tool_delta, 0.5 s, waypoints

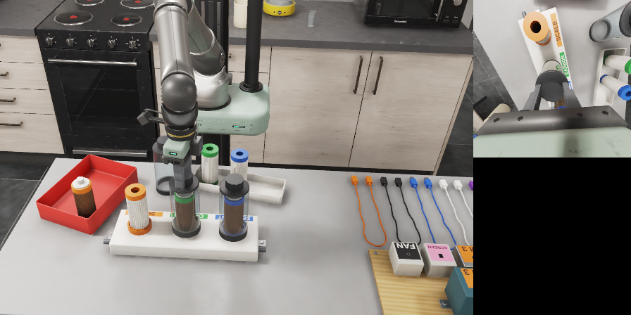R -108 698 871, 0 100 0, 23 0 97, 41. Base. Camera 911, 1 59 81, 100 -2 0

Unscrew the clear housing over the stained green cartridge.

R499499497500500374490 B500500500
